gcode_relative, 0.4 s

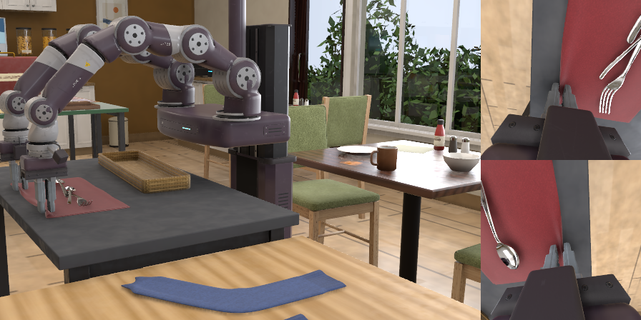R 570 -108 13, -1 0 -100, 100 -1 -1, 14. L 569 161 14, 0 0 -100, -100 0 0, 11. Base. Camera 898 1531 372, -53 -83 -18, -85 53 0

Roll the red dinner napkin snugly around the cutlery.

T1 G91 G1 X-6.7 Y0.2 Z-0.3 A0.1 B-0.1 C0.0 S2.1
T2 G91 G1 X-7.1 Y-0.5 Z0.2 A0.2 B-0.1 C0.0 S9.8
